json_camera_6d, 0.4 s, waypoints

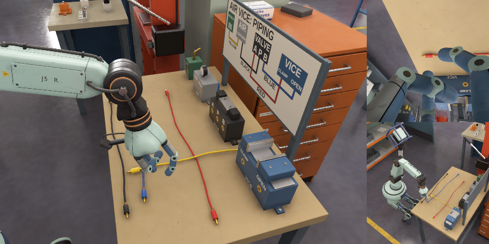R -64 125 666, 21 81 55, 44 -58 69, 36, tips 0 29 102, 21 12 147, -21 12 147. Base. Camera 711, 1 -76 -64
{"arm": {"position": [-0.064, 0.125, 0.666], "rotation": [-0.871, -0.096, 0.483, 0.444, -0.577, 0.686], "gripper": 0.036, "thumb": [0.000, 0.029, 0.102], "index": [0.021, 0.012, 0.147], "middle": [-0.021, 0.012, 0.147]}, "base": [0.000, 0.000, 0.000]}

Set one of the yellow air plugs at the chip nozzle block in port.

{"arm": {"position": [-0.072, 0.120, 0.702], "rotation": [-0.998, 0.007, 0.070, 0.053, -0.585, 0.810], "gripper": 0.036, "thumb": [0.000, 0.029, 0.102], "index": [0.021, 0.012, 0.147], "middle": [-0.021, 0.012, 0.147]}, "base": [0.000, 0.000, 0.000]}
